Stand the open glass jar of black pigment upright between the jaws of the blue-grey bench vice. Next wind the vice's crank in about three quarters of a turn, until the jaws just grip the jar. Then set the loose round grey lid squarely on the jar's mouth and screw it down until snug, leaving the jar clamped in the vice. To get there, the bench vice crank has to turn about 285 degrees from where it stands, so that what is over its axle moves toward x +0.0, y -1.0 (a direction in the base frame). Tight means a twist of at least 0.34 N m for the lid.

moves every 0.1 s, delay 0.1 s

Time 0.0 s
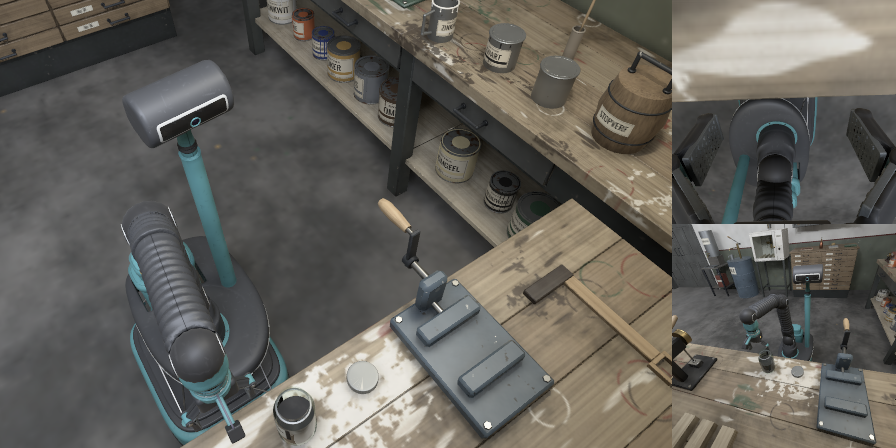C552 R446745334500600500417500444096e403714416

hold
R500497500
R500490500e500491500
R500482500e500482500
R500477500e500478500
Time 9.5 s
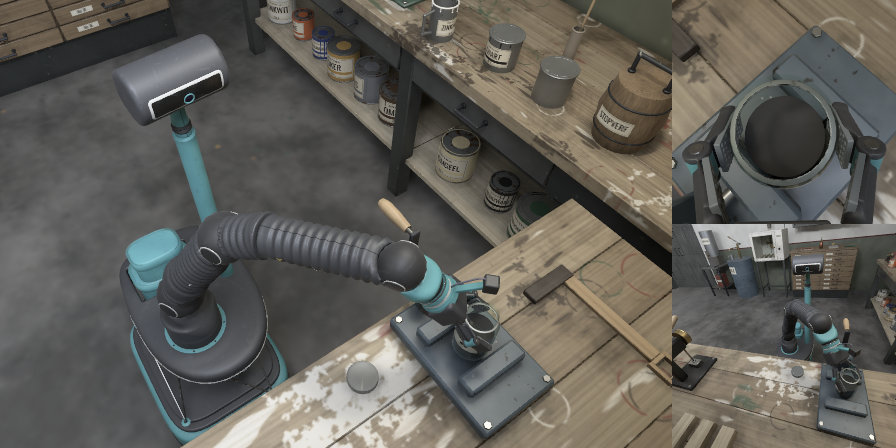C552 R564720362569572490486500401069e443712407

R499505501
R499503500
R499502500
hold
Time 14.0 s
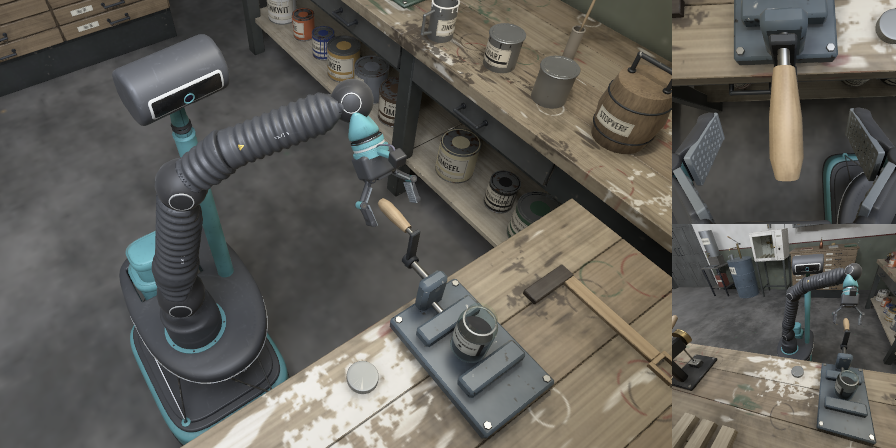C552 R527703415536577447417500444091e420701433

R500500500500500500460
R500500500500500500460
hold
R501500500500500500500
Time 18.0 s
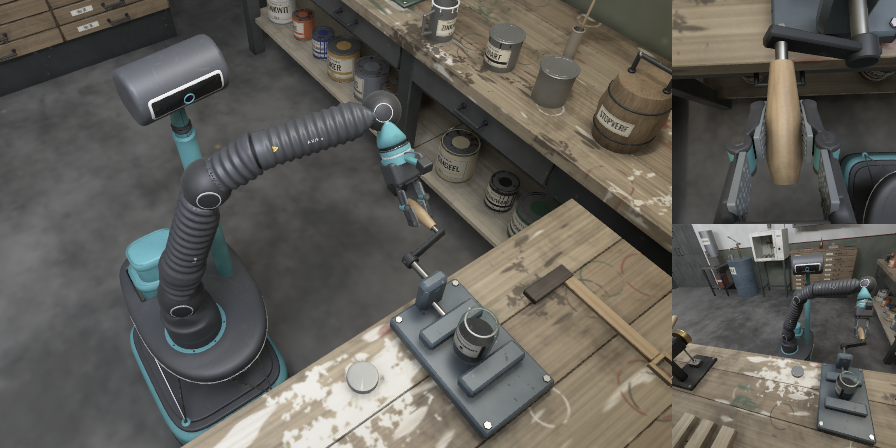C552 R541716425536577448417501444025e431704437

R493479495
R494481495
R495485496
hold
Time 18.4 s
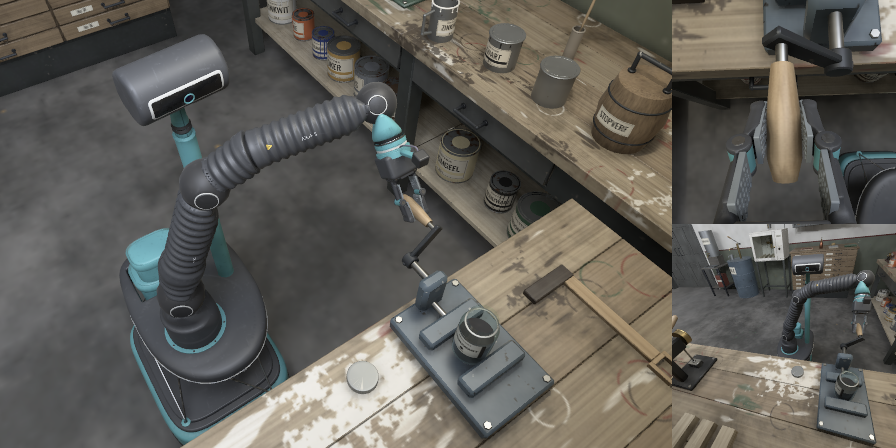C552 R538711423536578448417501444025e430704436

R499491499
hold
hold
R500500500500500500500
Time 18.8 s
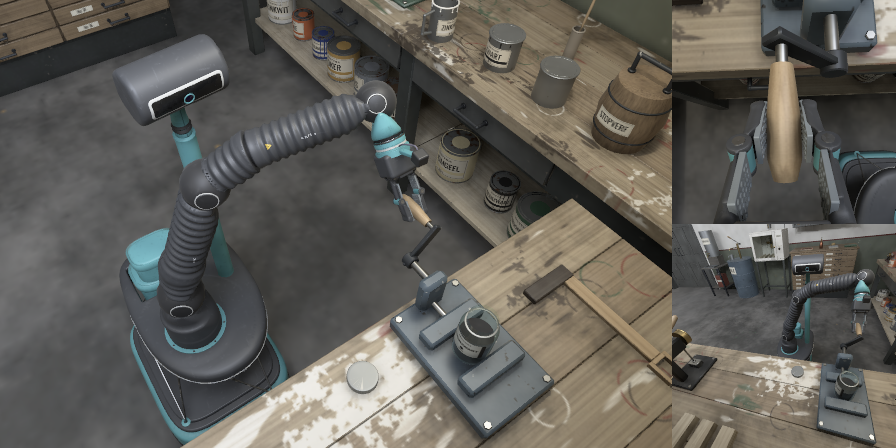C552 R538710423535578448417500444025e431704436

hold
hold
hold
R500498500500500500540
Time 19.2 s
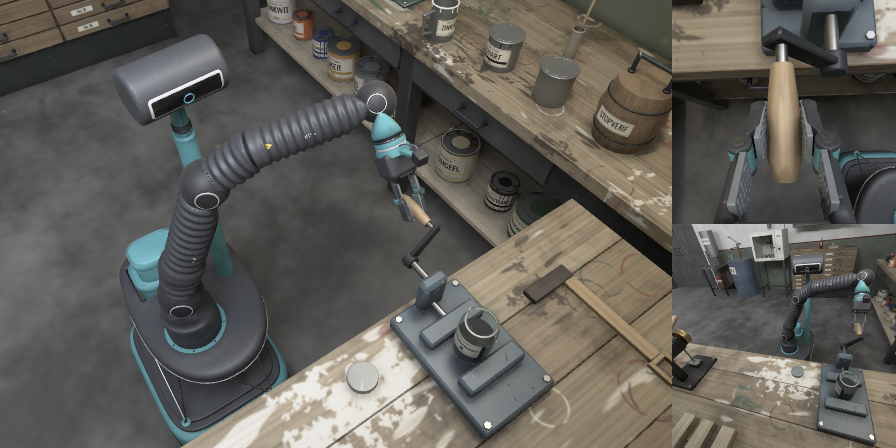C552 R538710423535578448417500444025e431704436

R500495500499500499540
R500493499499500499540
R500492499499500499540
R500498500499500500540
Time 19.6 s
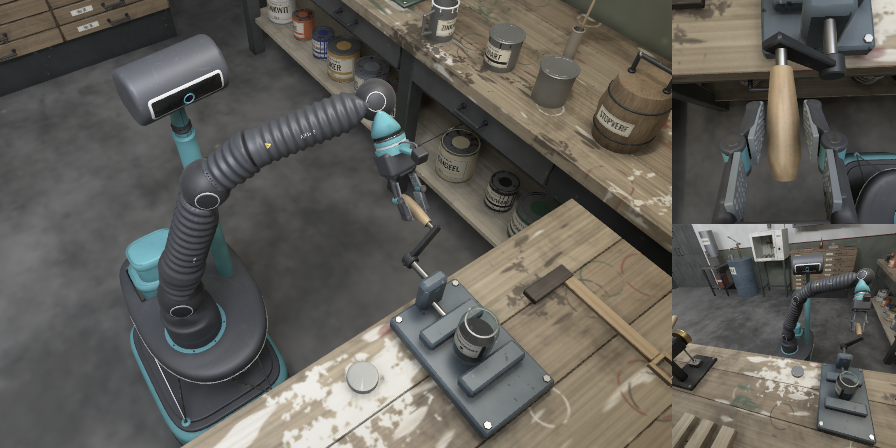C552 R538709423536577447417500444039e431704436

R500500500500500500538
hold
hold
hold
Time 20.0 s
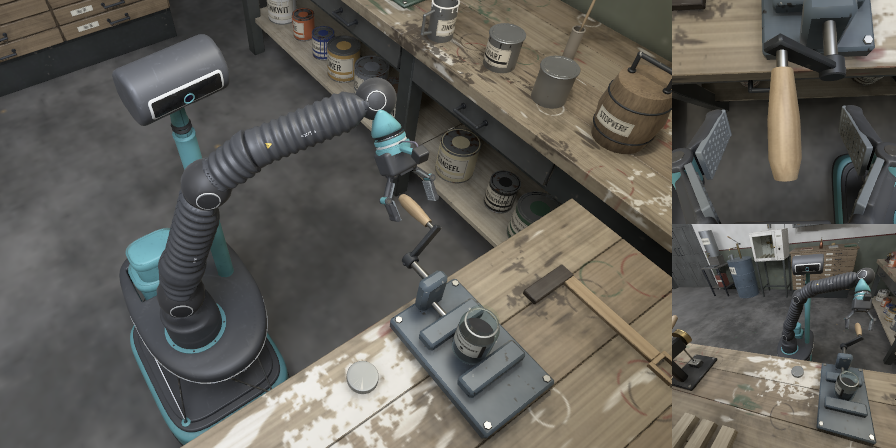C552 R538708423536577447417500444086e431704436

hold
R499499500
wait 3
R500498500
R500493500
R500486500
R500476500
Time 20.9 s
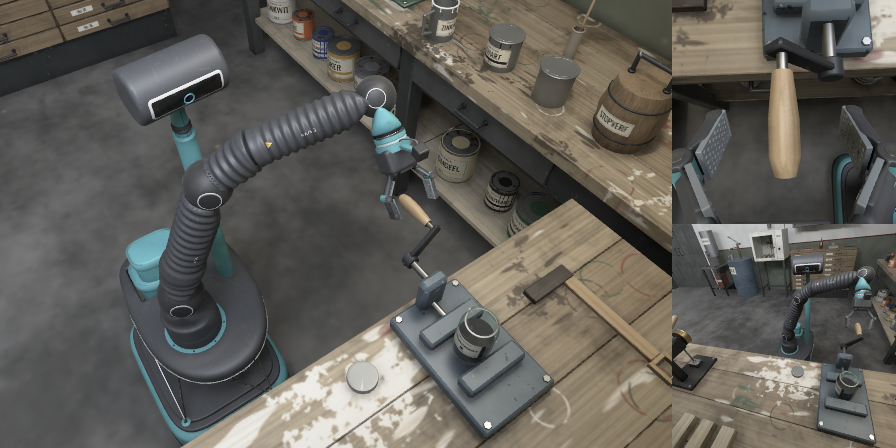C552 R538706423536577447417500444086e432705436

R497469496499499500500
R488467486499498499500
R479473475498496499500
R472488467498494498500
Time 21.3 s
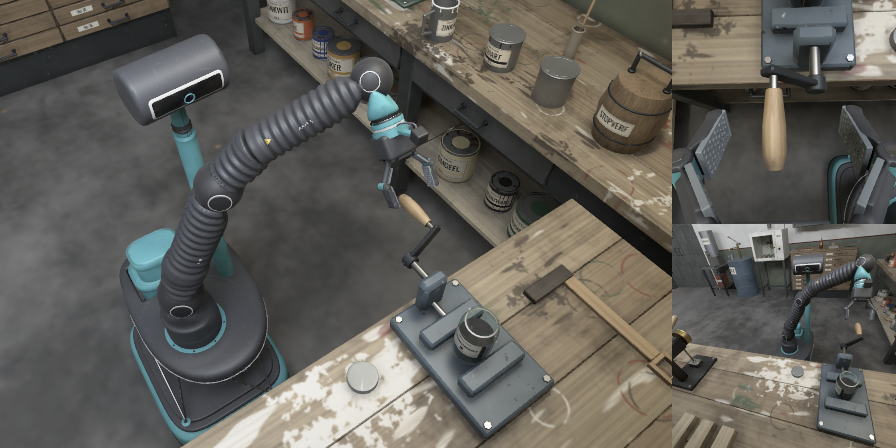C552 R535694419538576447418500442086e437707437

R469504463498494498500
R467512460498494498500
R469516460498493498500
R471518459498493498500
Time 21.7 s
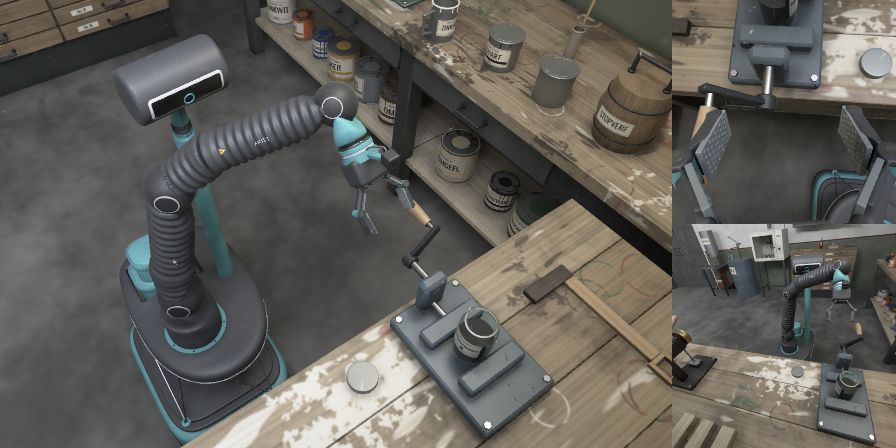C552 R522696403544573449424500435086e414700430

R474522458498493498500
R478526458498493498500
R481528458498494498500
R485530459498494499500
